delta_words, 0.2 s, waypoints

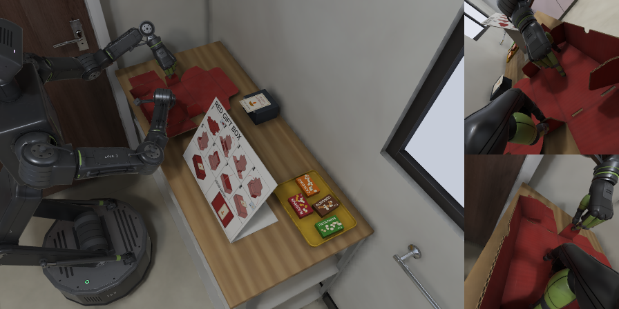R -263 1174 1128, 2 100 1, -17 -1 99, 68, tips 14 -11 123, 14 100 125, 6 44 73, -10 41 65, -21 39 59. L -260 1123 1317, 18 98 12, -56 0 83, 0, tips 15 -42 124, 16 -54 125, 7 -45 63, -10 -42 56, -22 -41 51. Base. Camera 1188, 2 79 61, 100 -3 0

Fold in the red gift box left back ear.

R down 12 near 2 tipnear 1 close 3t500503501i501501500m500500500r500500500l500500500 L left 11 near 6 tipaway 3 tipright 4t503473487i506526486m500500500r500501500l500500500 B500500500
